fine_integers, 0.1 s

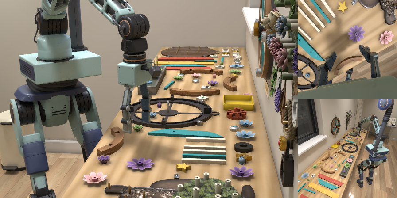R 638 28 909, -1 0 -100, 49 -87 -1, 90. Base. Camera 1780 -581 1368, -83 47 -29, 50 86 -3
63834,2779,90945,-30330,-7980,129,8985,0,0,0

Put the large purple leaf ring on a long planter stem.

67973,72,89174,-30296,-8183,-5,8984,0,2,0
